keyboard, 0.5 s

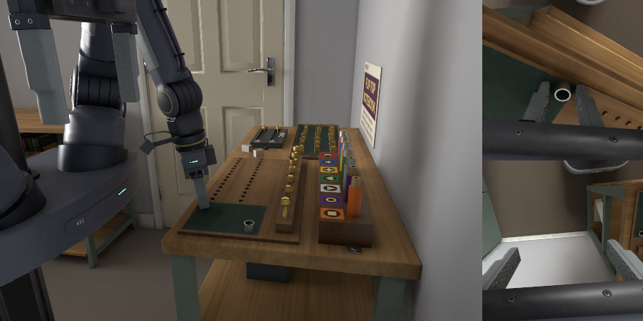R -143 45 338, 0 100 0, 22 0 98, 110. L -93 312 680, 14 99 3, -18 0 98, 32. Base. Camera 1136, -1 32 95, 100 3 0

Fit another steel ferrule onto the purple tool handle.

L> d2 r7 s1 x22
